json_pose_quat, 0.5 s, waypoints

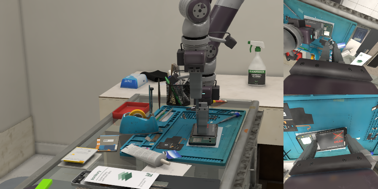R 400 116 33, 1 -4 -100, 16 -99 4, 94. L 391 242 162, 2 -14 -99, -13 98 -14, 14. Base. Camera 121 1414 486, 33 -91 -26, -94 -33 -3
{"right": {"position": [0.400, 0.116, 0.033], "rotation": [0.021, 0.997, 0.080, 0.006], "gripper": 0.094}, "left": {"position": [0.391, 0.242, 0.162], "rotation": [0.004, -0.068, 0.995, -0.070], "gripper": 0.014}, "base": [0.000, 0.000, 0.000]}

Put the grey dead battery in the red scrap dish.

{"right": {"position": [0.399, 0.116, 0.022], "rotation": [0.020, 0.997, 0.080, 0.006]}, "left": {"gripper": 0.000}}
